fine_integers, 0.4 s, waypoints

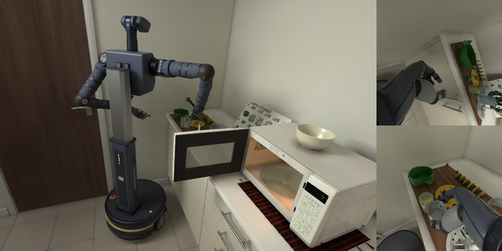R 232 -358 108, 4 57 -82, 100 -7 0, 43, tips 15 17 125, 24 74 126, 7 74 126, -10 40 59, -21 39 54. L 240 8 61, -1 -98 -18, -84 -9 53, 10, tips 15 -30 124, 15 -64 125, 6 -44 74, -10 -40 66, -22 -39 59. Base. Camera -1109 -837 701, 86 30 -41, 36 -93 6
23213,-35793,10780,-19511,-18103,-6127,4259,1487,1663,12451,2441,7422,12561,697,7422,12581,-975,4009,5948,-2073,3909,5408,24016,781,6139,15840,-8785,7110,957,1498,-2951,12426,1530,-6425,12543,582,-4392,7400,-988,-3997,6599,-2169,-3920,5932,0,0,0

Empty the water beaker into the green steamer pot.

25078,-35070,18780,-19499,-18105,-6128,2822,1786,5163,11452,2143,5622,12161,607,5448,11937,-972,4160,5657,-2105,4014,5135,23911,869,6113,15839,-8785,7111,875,1481,-2880,12503,1494,-6388,12558,609,-4379,7457,-997,-3998,6526,-2130,-3845,5933,-1,1,0
